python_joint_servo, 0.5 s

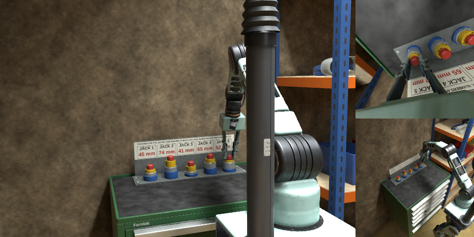R joints 0 42 -17 76 18 50 -17, 679 -115 89, 25 -2 -97, 9 100 0, 27. Torso joints 421. Base. Camera -647 432 440, 96 -23 -13, -24 -97 -3
arm.servo_j([0.001, 0.729, -0.303, 1.324, 0.307, 0.877, -0.289])
arm.gripper.move(0.027)
torso.move(0.421)
base.move(0.000, 0.000, 0.000)

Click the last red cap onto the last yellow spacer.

arm.servo_j([0.002, 0.730, -0.304, 1.317, 0.306, 0.885, -0.287])
arm.gripper.move(0.040)
